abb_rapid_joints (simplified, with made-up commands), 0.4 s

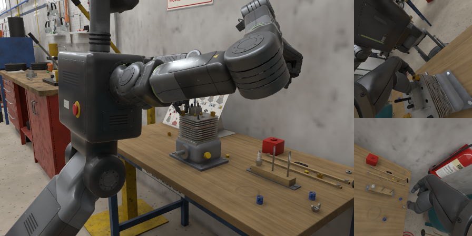R joints 150 78 -114 119 -96 89 -127, 413 -377 1113, 0 0 -100, 97 -26 0, 15, tips 15 26 124, 15 68 125, 6 43 74, -10 41 66, -21 40 59. L joints 95 25 -84 93 130 -95 -111, 371 33 969, 1 -26 -97, 100 5 0, 5, tips 15 -33 124, 15 -63 125, 7 -45 62, -10 -43 56, -22 -42 51. Torso joints 251. Base. Camera -352 -892 1233, 58 78 -24, 80 -60 -1
T_ROB_R: MoveAbsJ [149.6,77.8,-114.2,118.6,-96.0,89.0,-127.5], v10, fine, tool0;
T_ROB_R: g_MoveTo 14.5;
T_ROB_R: Set_thumb [14.6,25.9,124.0];
T_ROB_R: Set_index [15.0,67.7,125.2];
T_ROB_R: Set_middle [6.4,43.2,74.2];
T_ROB_R: Set_ring [-9.7,40.6,65.6];
T_ROB_R: Set_little [-21.0,39.5,59.2];
T_ROB_L: MoveAbsJ [94.7,25.4,-84.3,92.5,130.0,-95.1,-111.3], v10, fine, tool0;
T_ROB_L: g_MoveTo 5.4;
T_ROB_L: Set_thumb [14.7,-33.4,124.0];
T_ROB_L: Set_index [15.3,-63.0,125.0];
T_ROB_L: Set_middle [6.9,-44.6,62.3];
T_ROB_L: Set_ring [-9.9,-42.9,55.9];
T_ROB_L: Set_little [-22.2,-42.2,50.9];
Set_torso [250.7];
Set_base [0.0,0.0,0.0];

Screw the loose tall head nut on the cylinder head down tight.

T_ROB_R: MoveAbsJ [149.5,78.0,-114.3,118.5,-96.2,88.8,-127.6], v10, fine, tool0;
T_ROB_R: Set_thumb [14.7,25.8,124.0];
T_ROB_R: Set_index [14.8,67.3,125.2];
T_ROB_R: Set_middle [6.3,43.3,74.5];
T_ROB_R: Set_ring [-9.7,40.5,65.7];
T_ROB_R: Set_little [-20.7,39.5,59.3];
T_ROB_L: MoveAbsJ [98.5,40.5,-88.5,113.2,118.1,-60.9,-63.3], v300, fine, tool0;
T_ROB_L: g_MoveTo 10.3;
T_ROB_L: Set_thumb [14.6,-30.0,124.0];
T_ROB_L: Set_index [15.3,-66.0,125.0];
T_ROB_L: Set_middle [6.9,-44.7,62.3];
T_ROB_L: Set_ring [-10.0,-43.0,55.8];
T_ROB_L: Set_little [-21.8,-42.2,50.8];
Set_torso [251.5];
Set_base [0.0,0.1,0.0];
